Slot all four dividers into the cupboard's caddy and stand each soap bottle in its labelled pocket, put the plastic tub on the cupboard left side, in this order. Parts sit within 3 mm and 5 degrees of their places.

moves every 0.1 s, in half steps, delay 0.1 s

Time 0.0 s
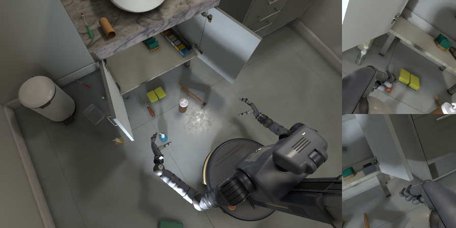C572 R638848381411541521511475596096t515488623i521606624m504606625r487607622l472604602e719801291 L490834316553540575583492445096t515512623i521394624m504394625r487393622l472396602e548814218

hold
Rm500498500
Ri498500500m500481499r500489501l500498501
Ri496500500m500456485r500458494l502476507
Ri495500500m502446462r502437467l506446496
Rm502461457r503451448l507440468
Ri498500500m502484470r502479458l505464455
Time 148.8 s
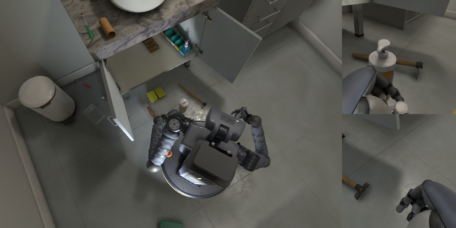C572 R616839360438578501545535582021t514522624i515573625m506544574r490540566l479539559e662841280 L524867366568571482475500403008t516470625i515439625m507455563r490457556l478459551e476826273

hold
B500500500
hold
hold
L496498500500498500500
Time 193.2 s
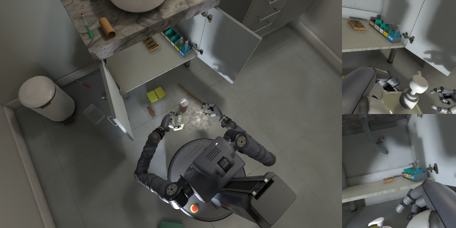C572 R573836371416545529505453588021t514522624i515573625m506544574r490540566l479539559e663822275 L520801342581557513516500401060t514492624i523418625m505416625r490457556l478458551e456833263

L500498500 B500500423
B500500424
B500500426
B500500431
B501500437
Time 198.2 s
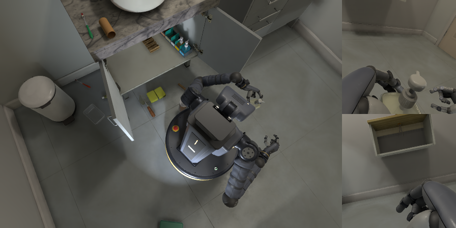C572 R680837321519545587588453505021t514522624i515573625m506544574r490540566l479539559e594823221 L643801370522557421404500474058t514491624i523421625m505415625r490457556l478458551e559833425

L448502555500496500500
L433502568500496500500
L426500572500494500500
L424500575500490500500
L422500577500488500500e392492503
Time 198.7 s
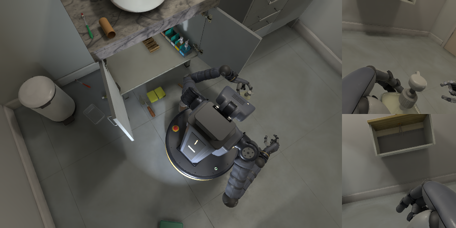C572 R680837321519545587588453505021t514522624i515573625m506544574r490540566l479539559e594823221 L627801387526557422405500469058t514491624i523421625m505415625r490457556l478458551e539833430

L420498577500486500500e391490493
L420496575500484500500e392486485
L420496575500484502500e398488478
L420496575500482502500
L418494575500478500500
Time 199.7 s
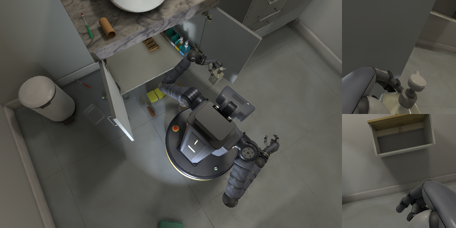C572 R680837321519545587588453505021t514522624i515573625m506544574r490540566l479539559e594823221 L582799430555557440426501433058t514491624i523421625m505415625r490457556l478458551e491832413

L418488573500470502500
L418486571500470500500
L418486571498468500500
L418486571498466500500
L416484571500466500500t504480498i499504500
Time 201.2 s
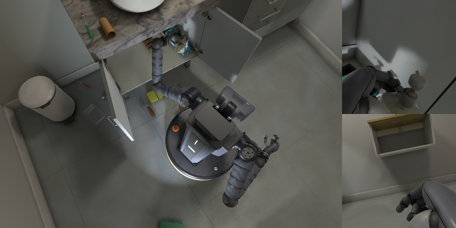C572 R680836321520545587588453505021t514522624i515573625m506544574r490540566l479539559e594823221 L518787491581557511513500401058t515491624i523421625m505415625r490457556l478458551e481823412

L437496586500464500500
L443500587500464500500
L456508592500464500500e494470519
L468512593500466500500
L482516576500472500500
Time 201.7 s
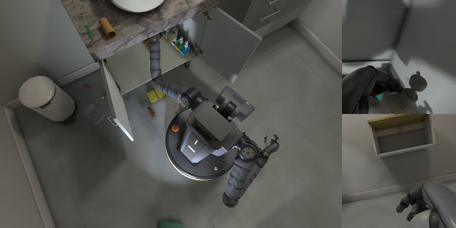C572 R680836321520545587588453505021t514522624i515573625m506544574r490540566l479539559e594823221 L505788514575557533540500408058t514491624i523421625m506415625r490457556l478458551e480817416

L492516553500480500500
L498510528
hold
Lt504481498m500514497
L500496500500498502500
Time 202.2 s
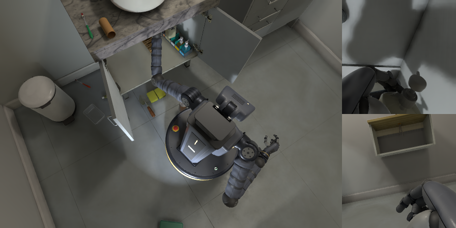C572 R680836321520545587588453505021t514522624i515573625m506544574r490540566l479539559e594823221 L503791524571557541550500414058t514491624i523421625m506415625r490457556l478458551e480814419

L500498500
hold
hold
hold
L502496498
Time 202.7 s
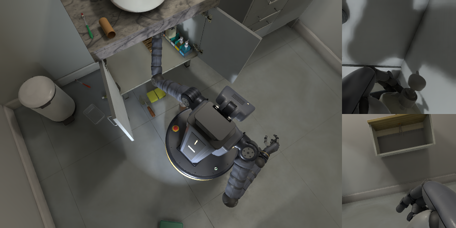C572 R680836321520545587588453505021t514522624i515573625m506544574r490540566l479539559e594823221 L503791524570558542551500414058t515491624i523421625m506415625r490457556l478458551e480814419

L502494498
hold
hold
hold
L501504512500498498500
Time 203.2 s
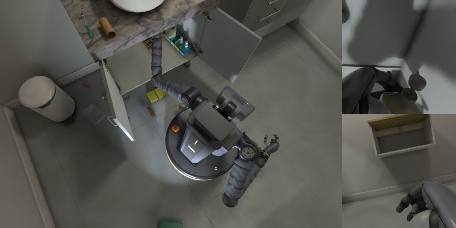C572 R680836321520545587588453505021t514522624i515573625m506544574r490540566l479539559e594823221 L504791524570558542551500414058t515491624i523421625m506415625r490457556l478458551e480814419

L504512528500496498500
L508514544500490500500
L508512551500486500500
L508520549502486500500
L508530542502488500500
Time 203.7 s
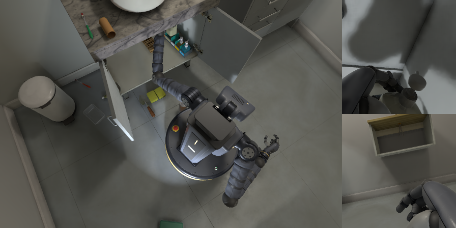C572 R680836321520545587588453505021t514522624i515573625m506544574r490540566l479539559e594823221 L505796536567557548558500419058t515491624i523421625m506415625r490457556l478458551e482810423

L506536526500490500500
L503532512
L500520504
Le496500496
hold
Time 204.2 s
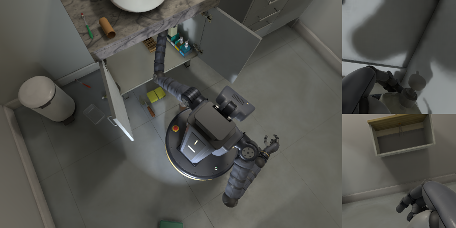C572 R680836321520545587588453505021t514522624i515573625m506544574r490540566l479539559e594823221 L506803540565557551562500421058t515491624i523421625m506415625r490457556l478458551e483811423

Lt501481498
hold
hold
L500496498506498499500
L502496496514496501500
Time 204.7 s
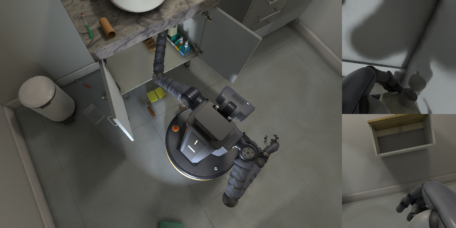C572 R680836321520545587588453505021t514522624i515573625m506544574r490540566l479539559e594823221 L506803540564557551562500422058t514491624i523421625m506415625r490457556l478458551e483811423

L501496494518496500500
L501496494520496498500
L502502496514496499500
L502512500506498499500
L502520500
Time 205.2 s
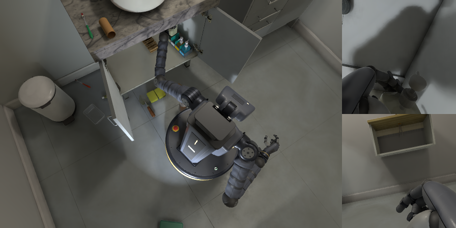C572 R680836321520545587588453505021t514522624i515573625m506544574r490540566l479539559e594823221 L507804539563549561565511425058t514491624i523421625m506415625r490457556l478458551e484819419

L500528498
L498538498
L500544500
L500548500e503516486
L500544500e503514488
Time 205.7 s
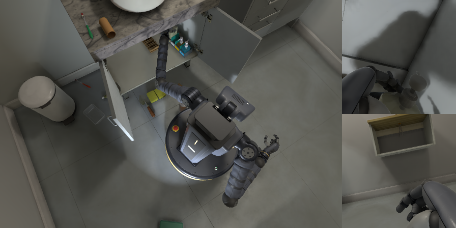C572 R680836321520545587588453505021t514522624i515573625m506544574r490540566l479539559e594823221 L507814539563549561565511425058t514491624i523421625m506415625r490457556l478458551e486824417

L500534498t504481498e503512490
L500520498
L500506500
hold
hold
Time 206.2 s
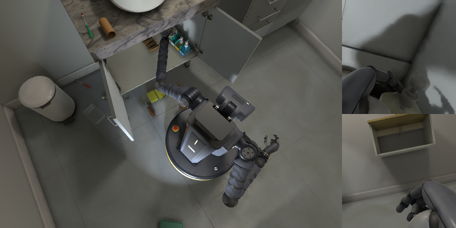C572 R680837321520545587588453505021t514522624i515573625m506544574r490540566l479539559e594823221 L507822539563549561565511425058t515491624i523421625m506415625r490457556l478458551e487826415

hold
L498498498
hold
L498502500t501481498
L500504500t501485499i500503500m501510498
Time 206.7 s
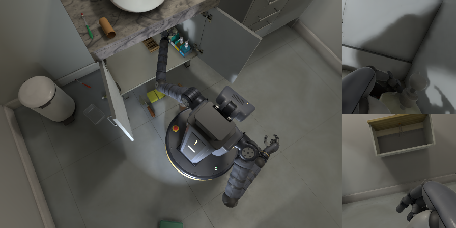C572 R680836321520545587588453505021t514522624i515573625m506544574r490540566l479539559e594823221 L506822539563549561565511425058t515491624i523421625m506415625r490457556l478458551e487826415

Lt500495500i500501500m500504500
Lt501501500i500499500m500499500
Lt501502500i500498500m500498500
Lt501503500i500496500m500497500
Lt500505500i500495500m500497500
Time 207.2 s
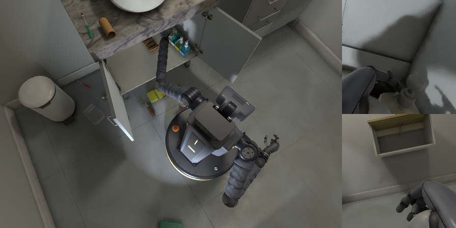C572 R680837321519545587588453505021t514522624i515573625m506544574r490540566l479539559e594823221 L506822539563548561565511425062t515492624i523419625m506412625r490457556l478458551e487827414

L500502500t500507500i500489500m500492500r500502504l500502503
Lm501495500l500501503
Lm501499500r500502507l501502506
Lr500500504l501501504
Lr500500504l500500503
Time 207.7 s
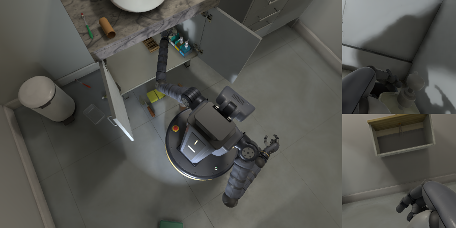C572 R680837321520545587588453505021t514522624i515573625m506544574r490540566l479539559e594823221 L506822539563548561565511425078t515500624i523408626m507407626r490459562l478460556e487827414

Ll500500502
Lt500499500r500500502
hold
Lr500501501l501500501
Lr500501501
L500500500496500500500
L498502502492500501500l500501501
L496502502486500501500
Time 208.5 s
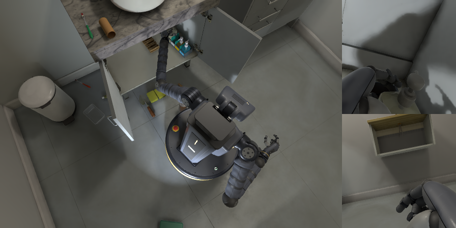C572 R680837321520545587588453505021t514522624i515573625m506544574r490540566l479539559e594823221 L506823539563550560565509424077t515499624i523408626m507407626r490460566l479461559e487826415

L496502502482500500500
L496502502484500499500
L498502500490500501500
L498500500494500501500
hold
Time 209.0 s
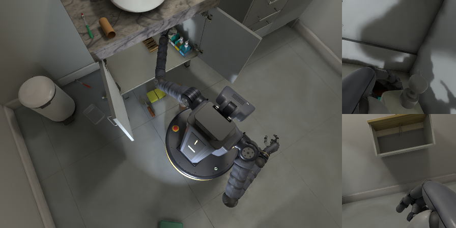C572 R680837321520545587588453505021t514522624i515573625m506544574r490540566l479539559e594823221 L506824539562557554565500424077t515499624i523408626m507407626r490460566l479461560e485822418

hold
Lt500496500i500504500m500504500
Lt500495500m500505500
Lt500495500i500504500m500505500
Lt500495500i500504500m500505500
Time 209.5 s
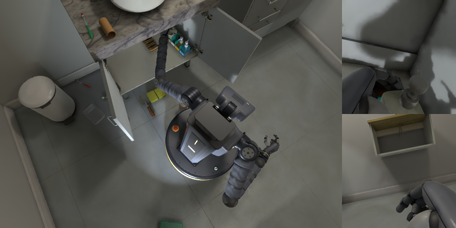C572 R680837321520545587588453505021t514522624i515573625m506544574r490540566l479539559e594823221 L505824539563557553565500424069t515495624i523411625m507411626r490460566l479461560e485821418

Lt500495500i500504500m500505500
Lt500501500i500505500m500505500
Lt500501500i500505500m500500499
Lt500496500i500501500m500502499
Lt500487500i500503500m500505499r500500498l500499498
Lt501479499i500507500m500509499r500500497l501500497
Lt501478498i499509500m500510499r500500497l501500497
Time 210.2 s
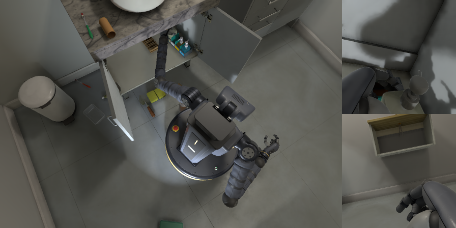C572 R680837321520545587588453505021t514522624i515573625m506544574r490540566l479539559e594823221 L505824539563557553565500424062t515493624i524416626m507415625r490460565l479461559e485821418

L500494500i499510499m499511498r500500497l501499497
L500490500t501479498r500500497l501500497
L504490502500496500500r500500497l500500498
L506492501502494500500r500500497l500500498
L504498500
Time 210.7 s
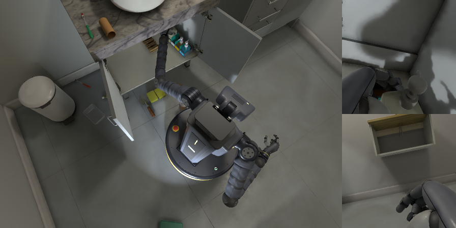C572 R680836321520545587588453505021t514522624i515573625m506544574r490540566l479539559e594823221 L506823540561557554566500425060t514491624i524418625m505415625r490460560l479461554e486821418

L502502500m501512498r500499498l500499498
L500506500
L500508500t502484499i499506500m501509499
L500508500t500494500i500502500m500503500l500500501
L500508500498500500500t499500500i500499500m499499500r500501501l500501501
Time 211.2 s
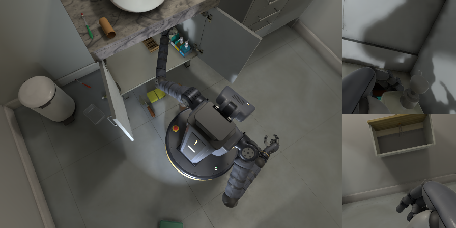C572 R680836321519545587588453505021t514522624i515573625m506544574r490540566l479539559e594823221 L506823540561557555567500426061t515492625i524418625m506416625r491459558l479460552e486822418

Lt498502500i500498500m499497500
L502506502t499502500i499496500m499496500
Lt499503500i499496500m500495500
L500500500t500506500i500492500m501494500r500500502l500500502
Lt501504500i500494500m501496500
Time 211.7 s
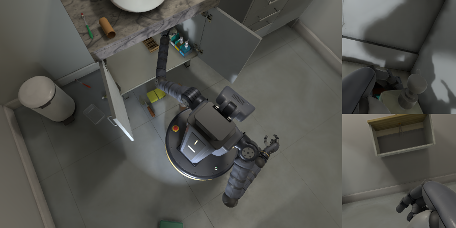C572 R680837321520545587588453505021t514522624i515573625m506544574r490540566l479539559e594823221 L506824540561557555567500426070t514497625i523412625m505410625r491460559l478460553e486822418

Lr499499505l500499504
Lt501500500l500500503
Lr500499503
Lr500500502l500500502
Lr500500502
